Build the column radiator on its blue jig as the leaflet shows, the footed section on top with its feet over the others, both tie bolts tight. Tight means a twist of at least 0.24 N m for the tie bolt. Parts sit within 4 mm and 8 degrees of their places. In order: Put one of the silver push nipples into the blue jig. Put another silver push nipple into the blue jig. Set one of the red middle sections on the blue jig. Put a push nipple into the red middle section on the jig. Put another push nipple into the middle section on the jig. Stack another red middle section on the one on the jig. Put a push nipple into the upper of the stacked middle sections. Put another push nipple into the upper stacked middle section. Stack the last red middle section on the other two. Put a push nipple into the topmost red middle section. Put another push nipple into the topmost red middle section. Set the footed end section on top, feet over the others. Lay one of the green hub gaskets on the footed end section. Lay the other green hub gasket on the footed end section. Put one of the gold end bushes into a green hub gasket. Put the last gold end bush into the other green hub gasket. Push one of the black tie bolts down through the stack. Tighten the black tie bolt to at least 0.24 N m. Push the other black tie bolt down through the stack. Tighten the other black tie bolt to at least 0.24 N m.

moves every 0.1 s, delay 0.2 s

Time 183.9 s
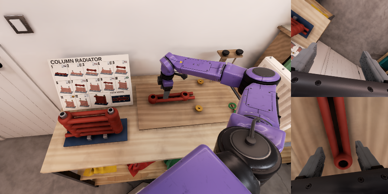C551 R527653376500600500511500401067e591580324 L363561267500600500416500446094e429503214 E467552

R526528502
R517531501
R507529501e498510500
R501520500
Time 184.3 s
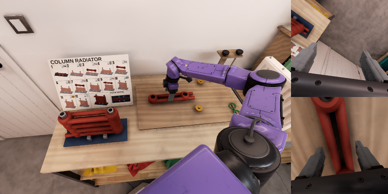C551 R536662377500600500510500400067e593581322 L363561267500600500416500446094e429503215 E467552

hold
R500502500
R500500500501500500477
hold
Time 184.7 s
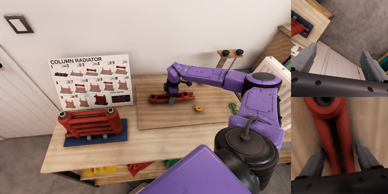C551 R537667377500600500510500400067e593583322 L363561267500600500416500446094e429503214 E467552

hold
hold
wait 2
R500485499
R500471498
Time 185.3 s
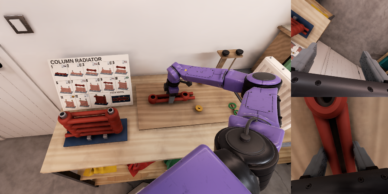C551 R537667377500600500510500400056e593583322 L363561267500600500416500446094e429503214 E467552

R499461499500496500500
R498463498500492500500
R496467498500486500500
R493471497500482500500
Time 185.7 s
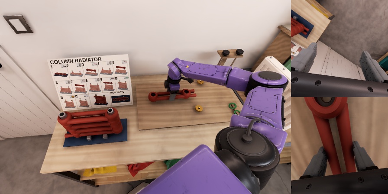C551 R537658376500600500514500401056e595580320 L363561267500600500416500446094e429503214 E467552

R488473495500479500500
R484473492500478500500
R478469489501477500500
R475467486500477500500
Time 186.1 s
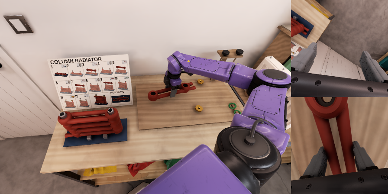C551 R533649375500600500537500407056e595578320 L363561267500600500416500446094e429503214 E467552

R472466484500477500500
R473468485500477500500
R474471486500477500500
R476473487500476500500
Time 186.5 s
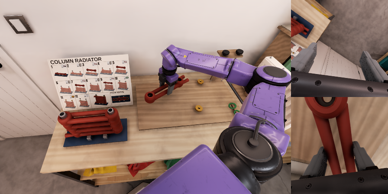C551 R525638370500600500561500421056e593576322 L363561267500600500416500446094e429503214 E467552

R479477489500476500500
R483480490500477500500
R484484491500477500500
R485485491500477500500e492499505
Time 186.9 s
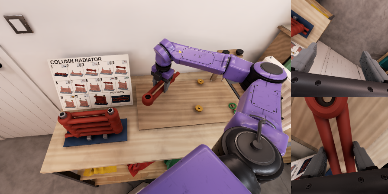C551 R517631366500600500582500442056e590575325 L363561267500600500416500446094e429503214 E467552

R483486491500477500500e491500506
R483486490500477500500
R481486490500477500500
R481486489501477500500
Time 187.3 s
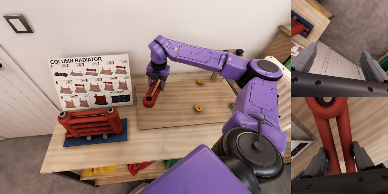C551 R512626363500600500594500467056e587574327 L363561267500600500416500446094e429503214 E467552

R480487488501477500500
R479487488501477500500
R477488488500477500500
R476488487500477500500
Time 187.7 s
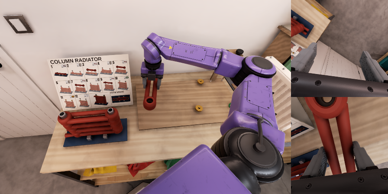C551 R505623360500600500600500495056e583573329 L363561267500600500416500446094e429503214 E467552

R476489486500477500500
R475489486500477501500
R474489485500477501500
R473489485500477500500
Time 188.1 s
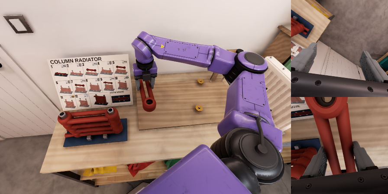C551 R496619355500600500597500524056e577571332 L363561267500600500416500446094e429503214 E467552

R472490484501477500500
R471491484501477500500
R470491484500477501500e475497507
R469491483500477500500
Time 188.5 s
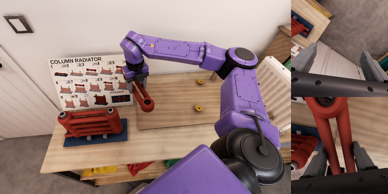C551 R487617350500600500587500550056e569568335 L363561267500600500416500446094e429503214 E467552

R468492482500477500500
R467493481501476500500
R466493481500476501500
R465493481500477501500
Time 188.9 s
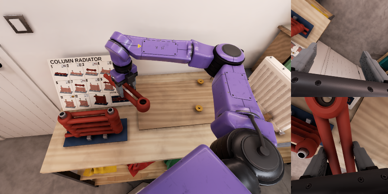C551 R476615345500600500569500572056e559567337 L363561267500600500416500446094e429503214 E467552

R464493481500477501500
R464494480501477500500
R463495479501477500500
R462495479500477500500
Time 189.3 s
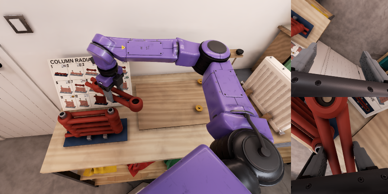C551 R463613338500600500545500589056e547565338 L363561267500600500416500446094e429503214 E467552

R460495478500477501500
R459495478500477501500
R458496477501477501500e458498490
R459497477500477501500
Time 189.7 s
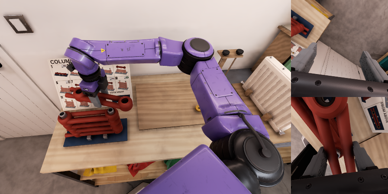C551 R450612331500600500519500598056e533562336 L364561267500600500416500446094e429503214 E467552

R465497480500480501500
R474498485500485501500
R485497492500491501500
hold
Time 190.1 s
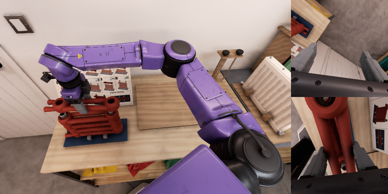C551 R437612325500600500493500600056e521562333 L364561267500600500416500446094e430503214 E467552

hold
hold
R501498499
R501499499
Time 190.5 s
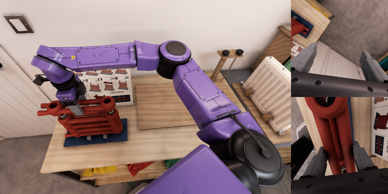C551 R435612324499600500490500599056e519562332 L363561267500600500416500446094e429503214 E467552

R501506499501500499500
R501513500501499499500
R501518499
R501517500
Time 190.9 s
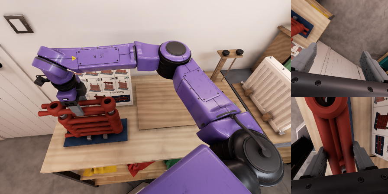C551 R435615324500600500490500599056e519563332 L364561267500600500416500446094e429503214 E467552

R501515499
R501513500
R501508499
hold
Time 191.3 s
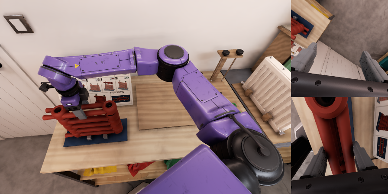C551 R435621324500600500489500599056e519566332 L364561267500600500416500446094e429503214 E467552

hold
hold
R501502499500500500514
R501500499500500500511
hold
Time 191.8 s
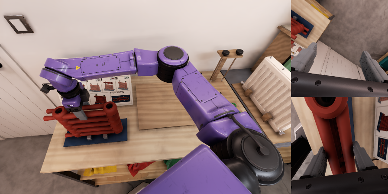C551 R435622324500600500489500599060e519567333 L363561267500600500416500446094e429503214 E467552

R500498501
hold
hold
hold
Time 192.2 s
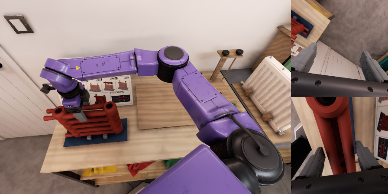C551 R435622324500600500489500599067e519566333 L363561267500600500416500446094e429503215 E467552

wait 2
R501486499
R502471499
R505453501500503500500
R511446503500507499500
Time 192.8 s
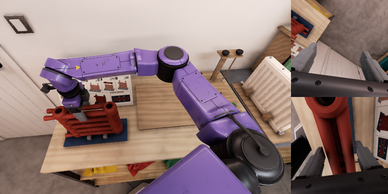C551 R436620324500600500489500599067e519564332 L363561267500600500416500446094e429503214 E467552

R525453507500510499500
R539468512500511500500
R552490516500511500500
R560505520500510500500
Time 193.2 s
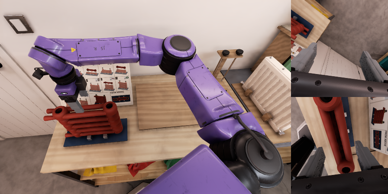C551 R441603325501600501497499600067e526556334 L364561267500600500416500446094e429503215 E467552

R563516520500510499500e561515512
R564520520499509499500
R564521519499510499500
R563521519500509499500
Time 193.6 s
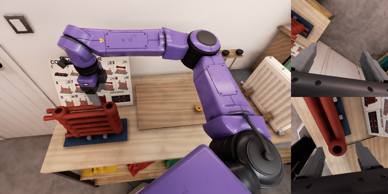C551 R460604331500600501509499600067e546559337 L363561267500600500416500446094e429503214 E467552

R564521519500510499500
R564521519500510499500
R564521519499511499500
R564521518500511499500
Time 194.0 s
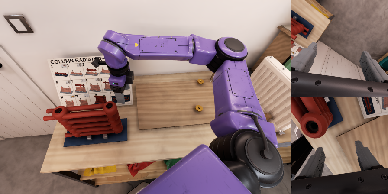C551 R482611338500600501521499598067e568564335 L363561267500600500416500446094e429503214 E467552

R564522517500511499500
R565521516500510499500
R565521515500510499500
R565521514500510499486
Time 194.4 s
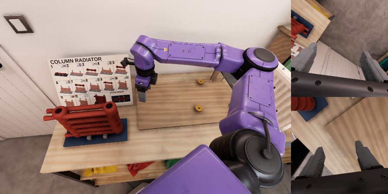C551 R504618344500600500533499594067e588568326 L363561267500600500416500446094e429503214 E467552

R565521513500510500500
R565521513500510500500
R565521513500509500500
R566521512500509499500e529506459
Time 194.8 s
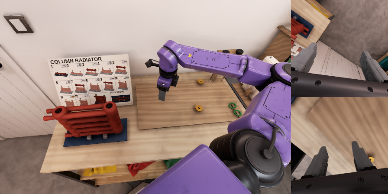C551 R526625349500600500544500590053e604573312 L363561267500600500416500446094e429503214 E467552

R566521512500509499500
R566521511500509499500
R565520510500509499500
R565520510500509499500
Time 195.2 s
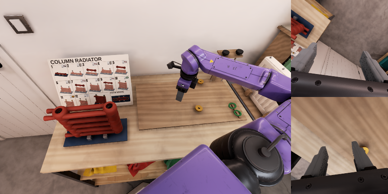C551 R549632353500600500554500584053e613575297 L363561267500600500416500446094e429503214 E467552

R565520509500509499500
R565520509500508500500
R565520509500508500500
R565520508500508500500
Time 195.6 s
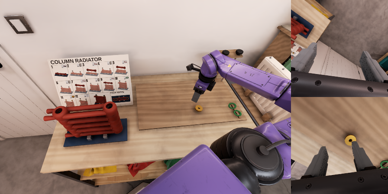C551 R571639357500600500563500578053e617576286 L363561267500600500416500446094e429503215 E467552

R565520508500508499500
R565520507500508499500
R566519508500509499500
R565519507501509500500
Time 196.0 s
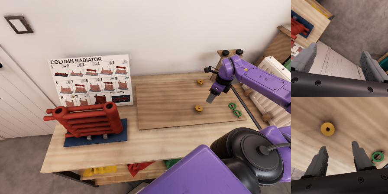C551 R594646359500600499570500572053e619577281 L363561267500600500416500446094e429503214 E467552

R565519507501509500500
R563519507501509499500
R554516506500508499500
R542512505500506499500
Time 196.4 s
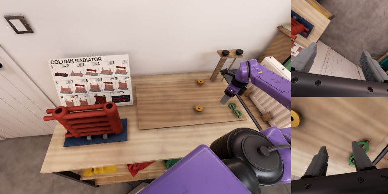C551 R617653362500600500577501564053e618579281 L363561267500600500416500446094e429503214 E467552

R525507504
R511503502
hold
hold
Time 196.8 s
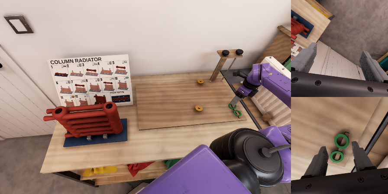C551 R630657363500600499581500559053e617580284 L363561267500600500416500446094e429503214 E467552

hold
hold
R500513500e499499504
R500525500500501500500
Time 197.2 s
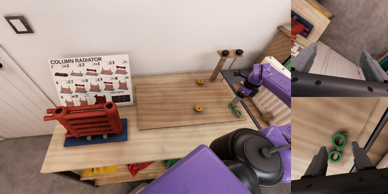C551 R631657363500600500581500559053e618580284 L363561267500600500416500446094e429503215 E467552

R500533500
R500530501
R500520500501500500500
hold
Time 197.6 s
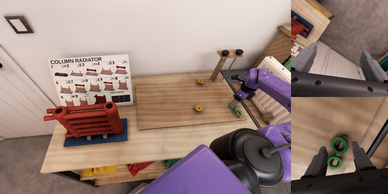C551 R631667363500600499582500558053e617581287 L363561267500600500416500446094e429503214 E467552

hold
R499500500500500500477
hold
R499500500
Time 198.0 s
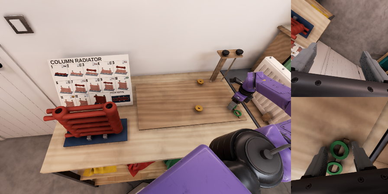C551 R631669363500600500581500558042e617582287 L363561267500600500416500446094e429503215 E467552

hold
hold
hold
R499499500500500500523
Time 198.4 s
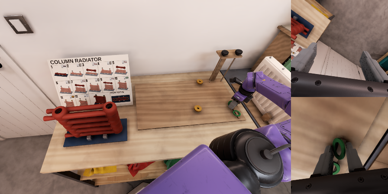C551 R631669363500600500582500558030e616581287 L363561267500600500416500446094e429503214 E467552

hold
hold
hold
R500498500
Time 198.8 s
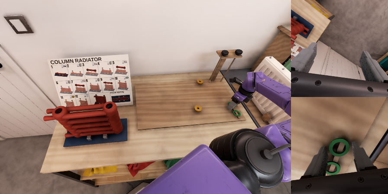C551 R630669363501600500582500558053e616581287 L363561267500600500416500446094e429503214 E467552

R500488500
R500476500
R500468500
R500469499
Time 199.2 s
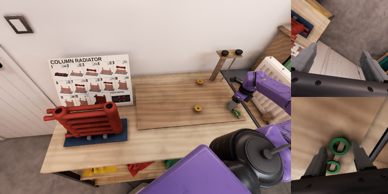C551 R630666363500600500582500558053e617581286 L363561267500600500416500446094e429503214 E467552

R500478499
hold
hold
hold
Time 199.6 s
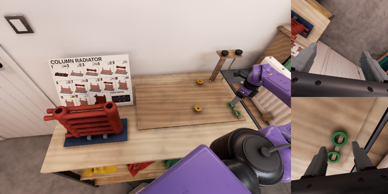C551 R631657363501600500582500558053e618579284 L363561267500600500416500446094e429503215 E467552

hold
R498506503
R497513505
R497521506
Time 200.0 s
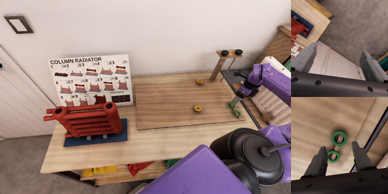C551 R630658363500600500582500558053e618579284 L363561267500600500416500446094e429503214 E467552

R498525504
R500525501
R500522500
R500514499
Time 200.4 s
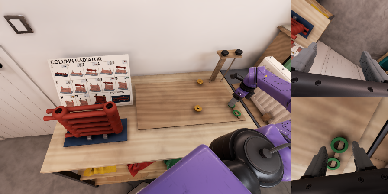C551 R630666365500600499582500558053e616581288 L363561267500600500416500446094e429503214 E467552

hold
hold
R500500500501500500477
hold
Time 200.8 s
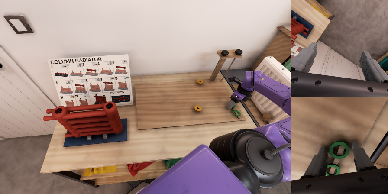C551 R630669365500600500582500558053e616582289 L363561267500600500416500446094e429503214 E467552

hold
hold
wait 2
R500488499
R498476499
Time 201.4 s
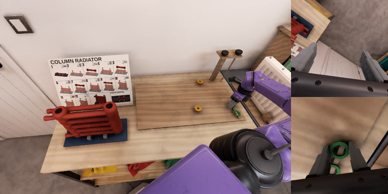C551 R630669365501600500582499558041e616582288 L363561267500600500416500446094e429503214 E467552

R487466497
R471465496
R454469494
R443473493
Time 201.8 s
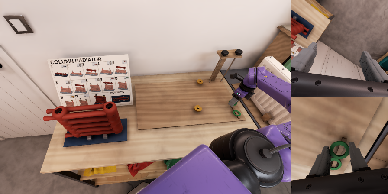C551 R626660364501600501582499558041e617580284 L363561267500600500416500446094e429503214 E467552

R436476492
R434478491
R433479492
R433480492
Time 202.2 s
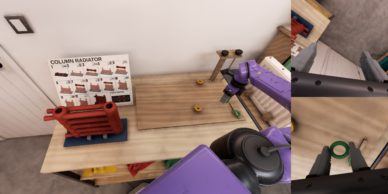C551 R606651362501600501582499558041e619578280 L363561267500600500416500446094e429503214 E467552

R433479492
R433480492
R433479491
R433480491
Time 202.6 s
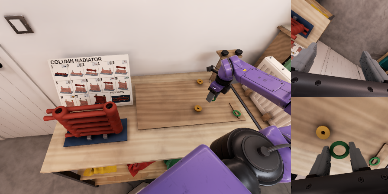C551 R583644359501600501582499558041e618578283 L363561267500600500416500446094e429503215 E467552

R433479490
R434479490
R434479489
R435480488
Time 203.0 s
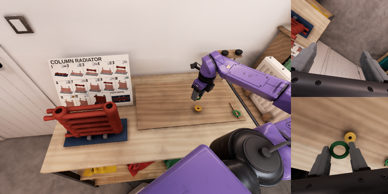C551 R560637356501600501582499558041e615577293 L363561267500600500416500446094e429503215 E467552

R435479488
R435479487
R435479487
R435480486
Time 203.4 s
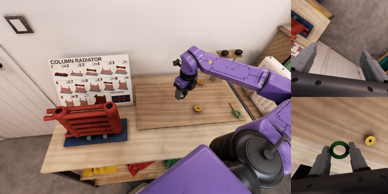C551 R538629352501600501582499558041e608574307 L363561267500600500416500446094e429503214 E467552

R435479485e460486542
R435479484e455488540
R435479484
R436480484
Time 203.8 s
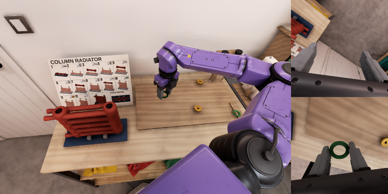C551 R515622347501600501582499558041e594570321 L363561267500600500416500446094e429503214 E467552

R436480484
R436479483
R436479483
R436479482
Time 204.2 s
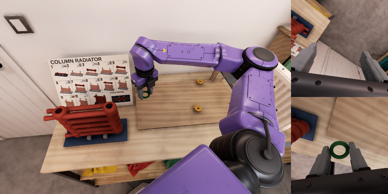C551 R493615342501600500582499558041e576565333 L363561267500600500416500446094e429503214 E467552

R436479482
R436479482500499501500
R436479482
R436479482
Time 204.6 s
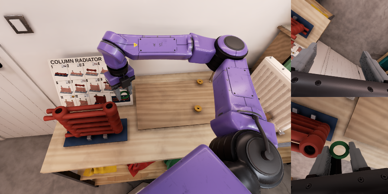C551 R471608336501600500582499558041e554559337 L363561267500600500416500446094e429503214 E467552

R436479482e436491491
R436479482
R436479482
R436480482
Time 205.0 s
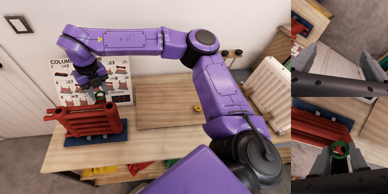C551 R449601329501600500581499558041e531555335 L363561267500600500416500446094e429503214 E467552

R435482482
R436488482
R443503484
R454519487
